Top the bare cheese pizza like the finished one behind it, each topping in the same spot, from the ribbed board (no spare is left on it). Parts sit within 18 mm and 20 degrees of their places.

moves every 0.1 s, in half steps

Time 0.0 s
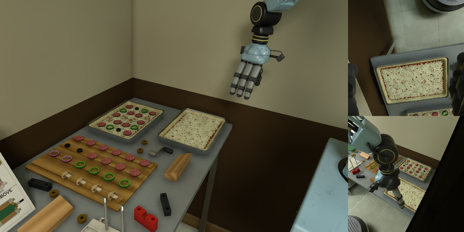C526 R585582495500600500438500421153t500408676i530590678m500590678r470590678e615439411

hold
Ri500503499r500503499
Ri500513494r500513494
Ri500520490r500520490
Ri500527483r500527483
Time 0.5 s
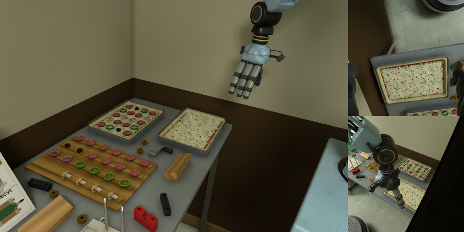C526 R585582495500600500438500421153t500408676i530606671m500590678r470606671e615439411

Ri500521485r500521485
Ri500514489r500514489
Ri500507494r500507494
hold
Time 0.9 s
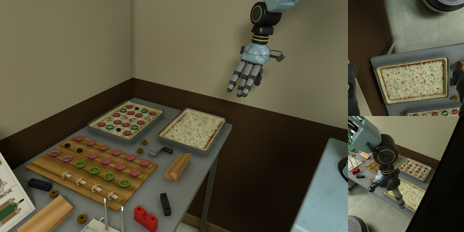C526 R585582495500600500438500421153t500407676i530624657m500590678r470624657e615439411

hold
R488500493t500504500m500497500
R470500480500502500500t500507500m500493500
R444500462t500510500m500490500
R422500447500504500500t500510499m500490499
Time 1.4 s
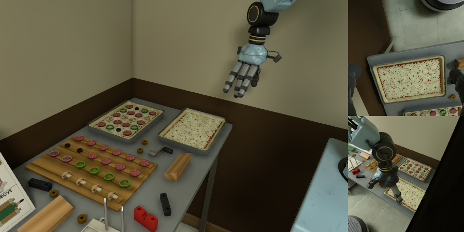C526 R580582492500600500438500422145t500414676i530625657m500582679r470625657e613438410

R409500438500504500500t500510499m500490499
R407500437500504500500t500508500m500490500
R407502437499504502500t500506500m500490500
R407502437499504502500t500506500m500490500
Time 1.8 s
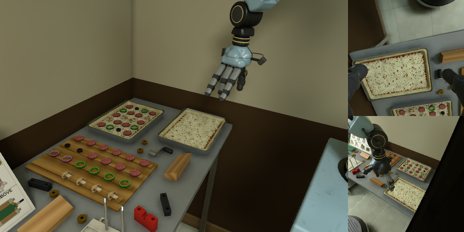C526 R561582479500600500435500424122t500425676i530625657m500570678r470625657e604436405

R405502436499504502500t500507500m500489500
R405504436497504501500t500508500m500489500
R407504437497504501500t500508500m500489500
R408504440499504502500t500508500m500489500
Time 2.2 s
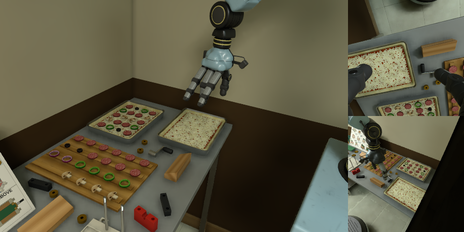C526 R542583466500600499433499426100t500433676i530625657m500556678r470625657e596435402

R406506439499504502500t500508499m500489500
R405506436499504502500t500509499m500488500
R407508437499504502500t500509500m500488500
R407510437499504502500t500510500m500488500
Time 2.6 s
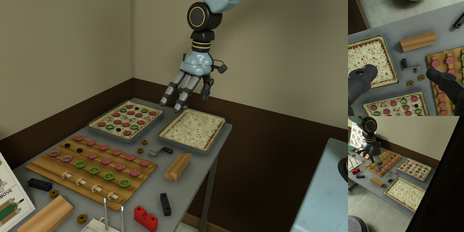C526 R525584455500600499431499428080t500441676i530625657m500544678r470625657e588435400

R407512437499504502500t500510500m500495500
R406512439500504500500t500510500m500495500
R409512438500504500500t500510500
R410516437499504502500t500511500
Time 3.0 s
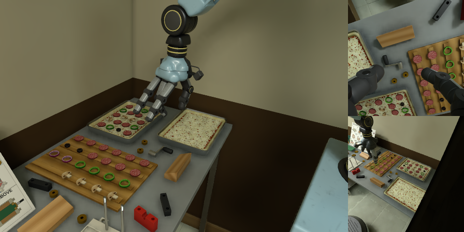C526 R504587440500600499428499430058t500453676i530625657m500535678r470625657e577438399

R409520438t500503500
R408522440499504502500t500506499i500497503m500488497r500497503
R409528438499504502500t500502500i500501500m500499500r500501500
R412532440501504503500t500505500
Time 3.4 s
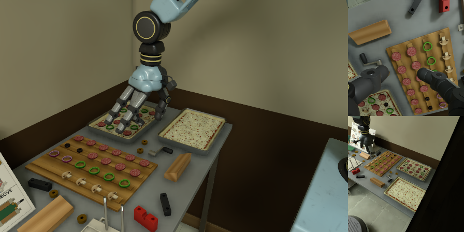C526 R485591428500600499426499433045t500460675i530624658m500528677r470624658e564443399

R421540445501504503500t500501500i500501499m500504501r500501499
R431546452t500507499i500498502m500490498r500498502
R446546465499502502500t500503500i500501499m500502500r500501499
R467540478499502502500
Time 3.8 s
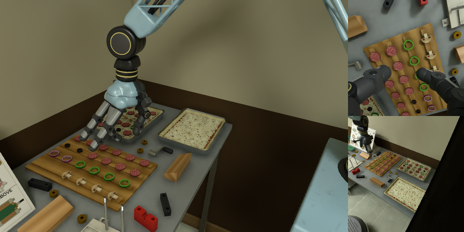C526 R472599418499600499425499434040t500464675i530623658m500527677r470623658e551449399

R485526491
R496512495
hold
hold
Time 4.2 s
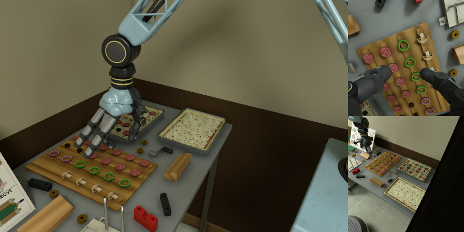C526 R469604416499600498424498435046t500465676i530624658m500533678r470624658e548451399

hold
hold
R503518499
R505538499
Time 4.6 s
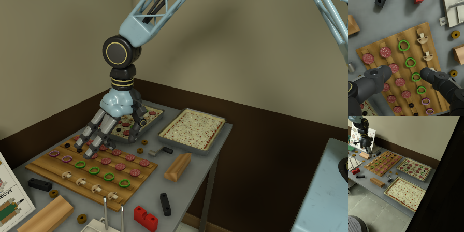C526 R469606416498600498424498435046t500465676i530624658m500533678r470624658e548452400

R507564497
R504580498
R504590498
R501590498
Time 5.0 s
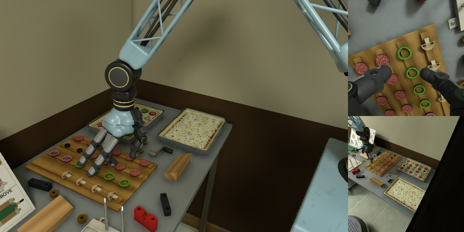C526 R470622416499600498424498435046t500465676i530624658m500533678r470624658e540459403

R501584498
R500574500502502501500
R500556500
R502538501
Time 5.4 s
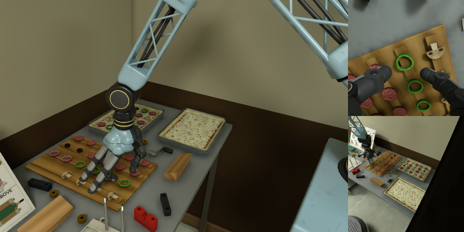C526 R470636416499600499423498436046t500465676i530624658m500533678r470624658e532468406

R503520499
R500506500
hold
hold
R500500500
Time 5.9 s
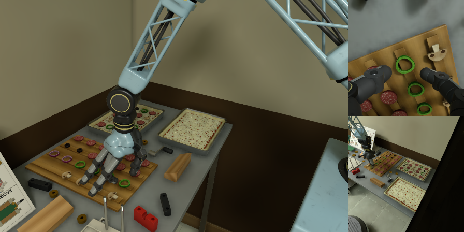C526 R470638416498600499424498436046t500465676i530624658m500533678r470624658e531470406

R500504500
R497510501500498500500
R497512501
R500512500
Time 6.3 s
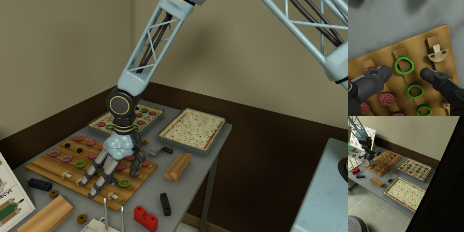C526 R470640416498600499424498435046t500465676i530624658m500533678r470624658e530471406

R501512498
R501512498
R500512500
R502510501
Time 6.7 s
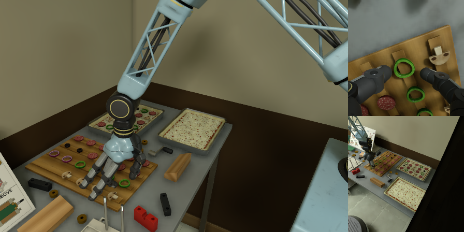C526 R470642416498600499424498435046t500465676i530624658m500533678r470624658e528473406

R502510501
R500508500
R500508500
R500506500
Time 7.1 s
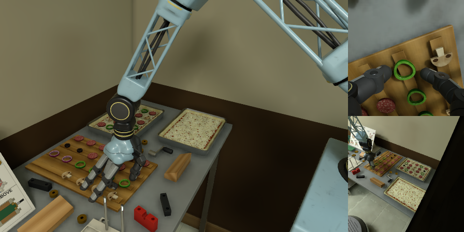C526 R470644416498600499424498435046t500465676i530624658m500533678r470624658e528474407

R500506500
R500506500
R500508500
R500500500
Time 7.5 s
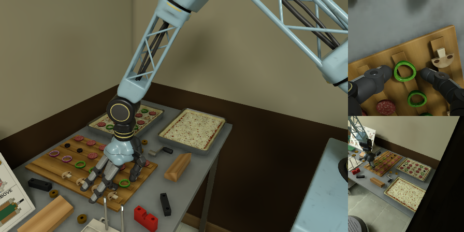C526 R470645416499600499424498435046t500465675i530624658m500533678r470624658e527475407

hold
Rt500499501
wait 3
Rt500501500i500501499r500501499
Rt500504500m500497500
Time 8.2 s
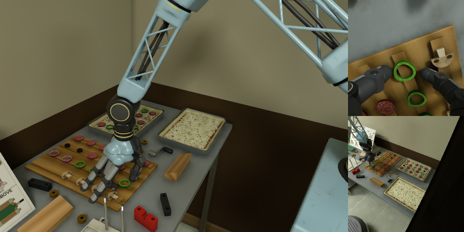C526 R470645416499600499424498435046t500465676i530623658m500533678r470623658e527475407

Rt500505500m500493500
Rt500505500m500491500
Rt500505500m500496500
Rt500505500m500496500
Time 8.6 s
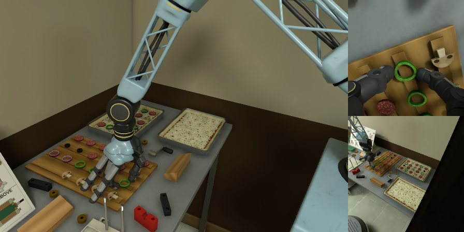C526 R470645416499600499424498435034t500469676i530623659m500526678r470623659e527475407

Rt500502500m500500501
Rt500502499i500500499m500495499r500500499
Ri500498502r500498502
Rt500503499i500497503m500494498r500497503
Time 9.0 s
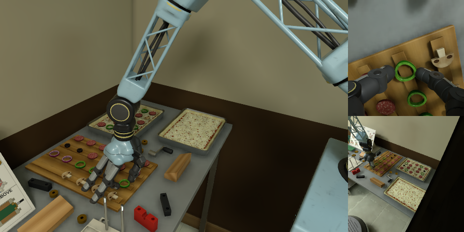C526 R470645416499600499424498435032t500470676i530620661m500525678r470620661e527475407

Rt500504499i500498501r500498501
Ri500498501m500496499r500498501
Ri500497502r500497502
Ri500494504r500494504
hold
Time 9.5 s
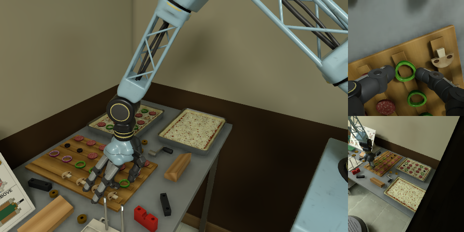C526 R470645416498600499424498435031t500471676i530615665m500525678r470615665e527475407

hold
R500492500
R502478501
R510464518
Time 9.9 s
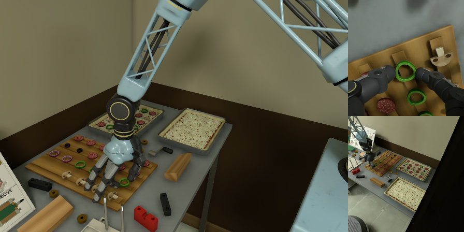C526 R470643416498600499424498435031t500471676i530612667m500525678r470612667e528474407

R521458543t500502500
R534462572
R543470591i500501500r500501500
R548480599
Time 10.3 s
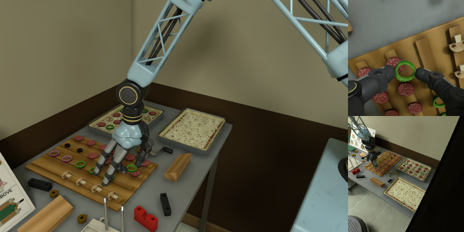C526 R476635428498600499424498435031t500471676i530612667m500524678r470612667e538469413

R549484602
R549490602
R549490602i500501499m500497499r500501499
R549492602
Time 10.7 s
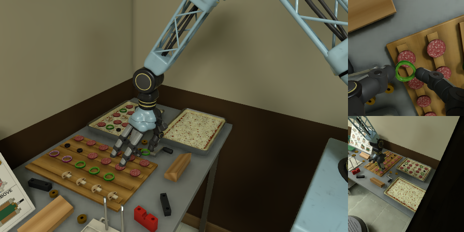C526 R485633449498600498424498435031t500471676i530613667m500524678r470613667e549470424

R550494603
R550496603i500499500r500499500
R549498602
R550498600
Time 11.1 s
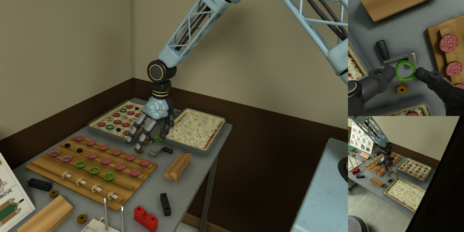C526 R494632467498600498424498435031t500471676i530613666m500524678r470613666e559473434

R549498602
R549500602
R549500602
R549502602
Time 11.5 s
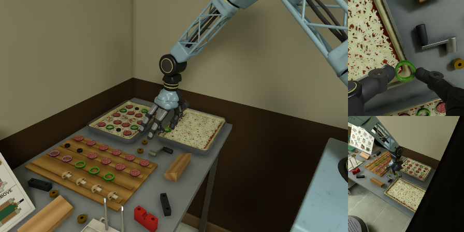C526 R504631488498600498424497435031t500471676i530612666m500524678r470612666e568478443

R550502603
R549504602
R549506602
R548508599
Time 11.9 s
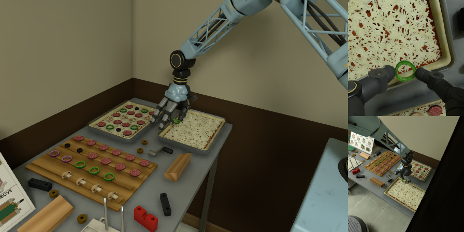C526 R514632509498600498424497435031t500471676i530612666m500524678r470612666e576486451

R550508600
R547512593500502500500
R542514586
R533518569
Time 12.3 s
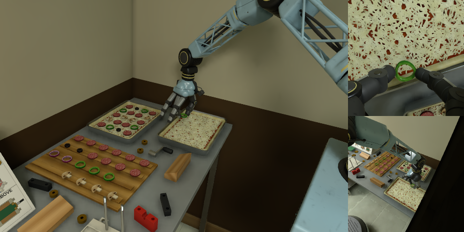C526 R523634529498600497424497435031t500471676i530612666m500524678r470612666e582497459

R522518548
R513514524
R504506509
hold
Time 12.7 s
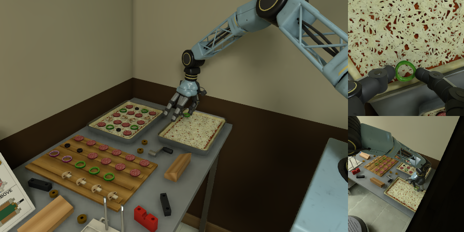C526 R528637538498600497424497435031t500471676i530612666m500524678r470612666e583503461

hold
R498512503
R498522508m500498500
R497524505t500501500m500499500
